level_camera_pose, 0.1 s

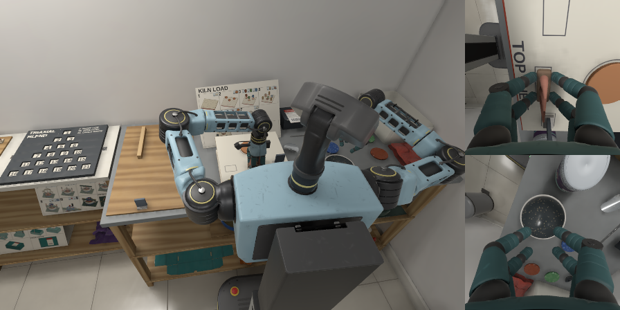R 507 728 778, 0 100 0, -63 0 78, 32, tips 19 -24 131, 19 24 131, -19 24 131, -19 -24 131. L 109 785 715, -1 100 -1, -16 1 99, 17, tips 19 19 130, 19 -14 130, -19 -16 131, -19 17 131. Base. Camera 918, 1 72 70, 100 -2 0
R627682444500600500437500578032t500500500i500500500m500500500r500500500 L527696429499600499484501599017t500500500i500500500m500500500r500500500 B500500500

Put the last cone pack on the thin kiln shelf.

Rr500499501 L529700429500600499485501599002t500493498i500512495m500513495r500485495
